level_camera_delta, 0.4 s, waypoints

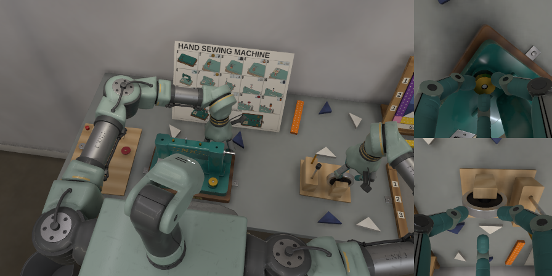R 449 907 495, 2 99 15, -78 -8 62, 43, tips 0 -30 147, 25 15 147, -26 15 147. L 45 972 609, 0 99 -11, 85 -6 -53, 21, tips 0 20 144, 13 -11 143, -17 -8 144. Base. Camera 1047, 1 83 56, 100 -1 0

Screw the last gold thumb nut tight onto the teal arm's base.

R500500500500500500499t500500500i500500500m500500500 L501499499500536500485t500475485i477520480m531518476 B500500500
